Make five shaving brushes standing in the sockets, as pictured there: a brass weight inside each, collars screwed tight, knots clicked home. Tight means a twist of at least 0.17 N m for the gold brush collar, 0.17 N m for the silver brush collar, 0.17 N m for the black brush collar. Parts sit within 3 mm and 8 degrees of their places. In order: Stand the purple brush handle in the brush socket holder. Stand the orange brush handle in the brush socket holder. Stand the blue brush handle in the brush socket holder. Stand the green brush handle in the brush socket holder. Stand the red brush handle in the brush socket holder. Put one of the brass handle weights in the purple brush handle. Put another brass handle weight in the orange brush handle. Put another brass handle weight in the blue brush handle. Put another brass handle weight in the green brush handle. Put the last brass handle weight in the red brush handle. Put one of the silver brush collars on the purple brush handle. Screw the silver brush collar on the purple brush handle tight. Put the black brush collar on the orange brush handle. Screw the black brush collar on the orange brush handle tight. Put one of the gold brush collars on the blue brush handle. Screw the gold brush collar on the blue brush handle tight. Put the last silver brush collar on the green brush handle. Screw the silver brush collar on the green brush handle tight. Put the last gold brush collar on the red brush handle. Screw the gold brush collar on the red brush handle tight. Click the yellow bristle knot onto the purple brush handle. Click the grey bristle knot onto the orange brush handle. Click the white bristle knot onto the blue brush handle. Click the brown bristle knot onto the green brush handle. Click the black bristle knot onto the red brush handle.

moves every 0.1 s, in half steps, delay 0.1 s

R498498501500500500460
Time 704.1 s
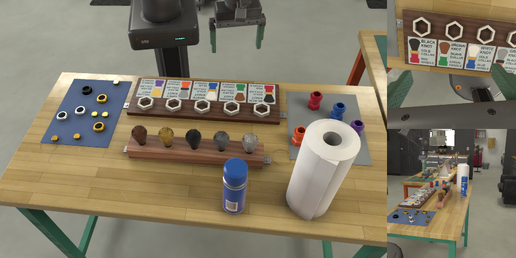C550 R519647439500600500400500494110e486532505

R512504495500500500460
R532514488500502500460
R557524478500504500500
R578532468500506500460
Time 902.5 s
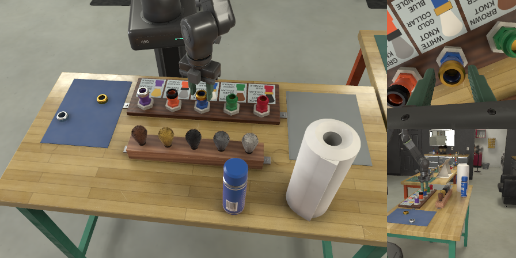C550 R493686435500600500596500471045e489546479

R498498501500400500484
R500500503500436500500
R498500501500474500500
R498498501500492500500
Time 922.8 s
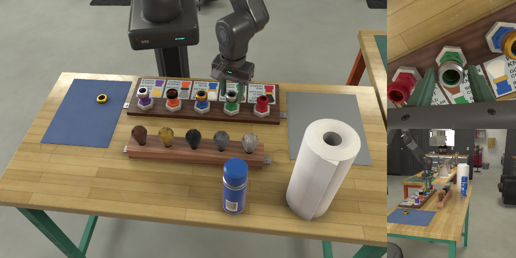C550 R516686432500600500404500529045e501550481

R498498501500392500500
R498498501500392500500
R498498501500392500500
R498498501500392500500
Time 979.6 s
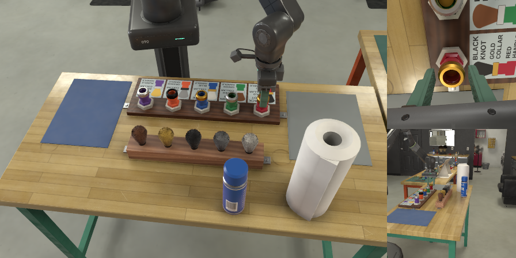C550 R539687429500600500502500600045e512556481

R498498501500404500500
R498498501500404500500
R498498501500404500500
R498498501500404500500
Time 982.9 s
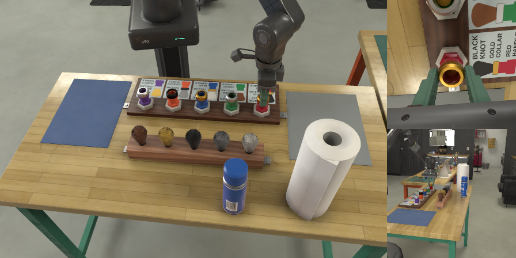C550 R539687429500600500517500599036e512556481

hold
hold
R498498501500504500521
hold
hold
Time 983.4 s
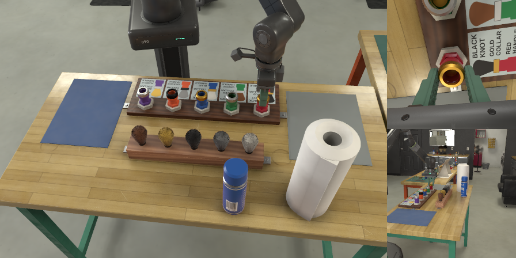C550 R539687429500600500519500598035e512556481

hold
hold
hold
R497498503500492500500
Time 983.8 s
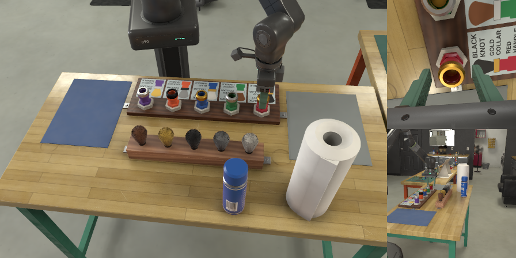C550 R539687429500600500520500598056e512556481

R497498503500454500500
R498498501499416498500
R498498501499398498500
R498494501500402500500
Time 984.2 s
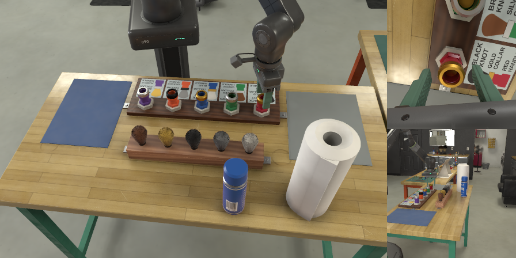C550 R539687429500600500467500594056e512556481

R494478500500440500500
R489460496500478500500
R471454490500492500500
R451460479500494500500
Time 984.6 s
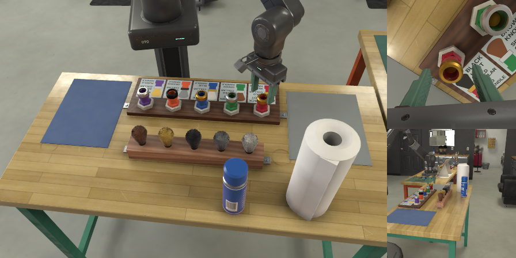C550 R537680427500600500441500581056e508552483

R429474469500492500500
R415484462500488500500
R408490460500488500500
R407492458500490500500
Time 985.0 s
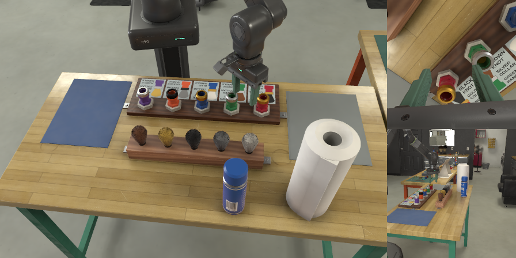C550 R522676420500600500436500577056e501550480

R407492458498488501500
R407490458498488501500
R407490461500488500500
R408492460500488500500
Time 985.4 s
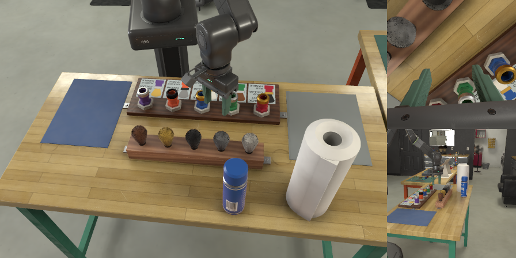C550 R499674409501600500428500570056e488549473

R408492457498488501500
R407492458498490501500
R408492460500490500500
R415492462500490500500
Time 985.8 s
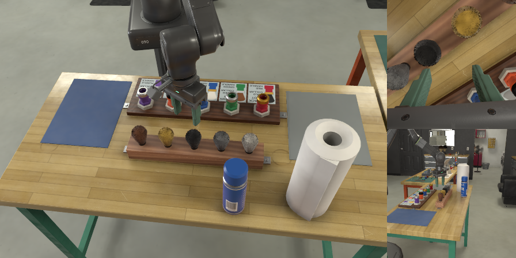C550 R479673399501600500423500563056e477551467

R433494470498492501500
R455496481498494501500
R478496492
hold
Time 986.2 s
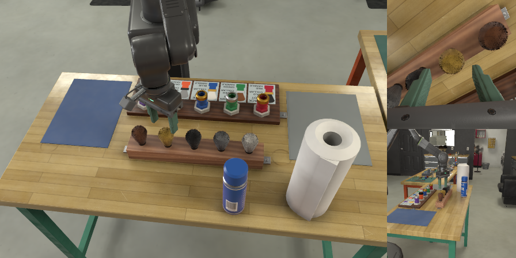C550 R468672394501600500420500560056e472553465

hold
hold
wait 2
R501498502
R503500500
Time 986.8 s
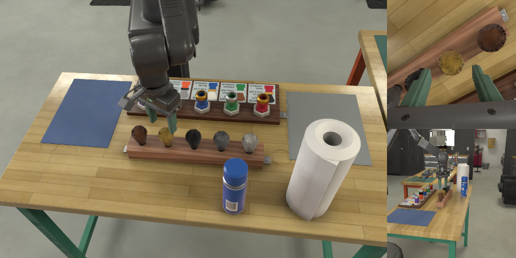C550 R468672394500600500420500560056e472553465

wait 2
R500498503
hold
R500508503
R500528503
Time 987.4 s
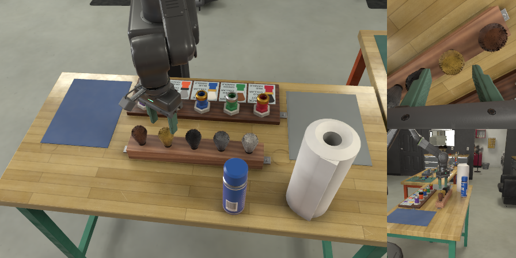C550 R469672394500600500420500560056e472553465

R500544503
R500550503
R500544503
R500530503
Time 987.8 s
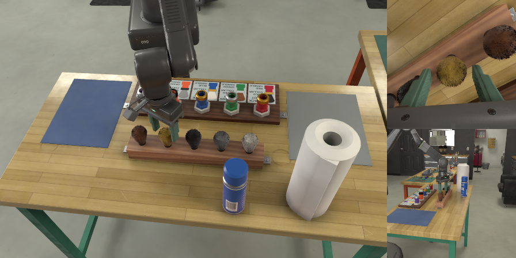C550 R469683395500600500420500560056e473558459

R498516501500498500478
R498508501
hold
hold
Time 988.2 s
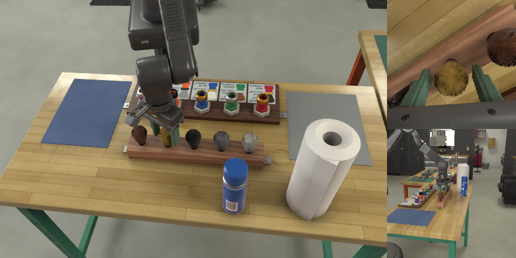C550 R468686394500600500419500559056e473560458

hold
hold
hold
R500498503500500500491
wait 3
R500478503
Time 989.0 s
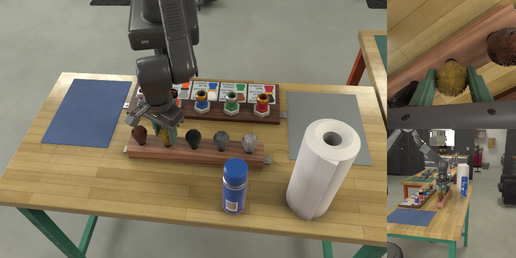C550 R468686395500600500419500559041e473560458

R498458507
R491448521500494500500
R484452537500486500500
R474464559500480500500
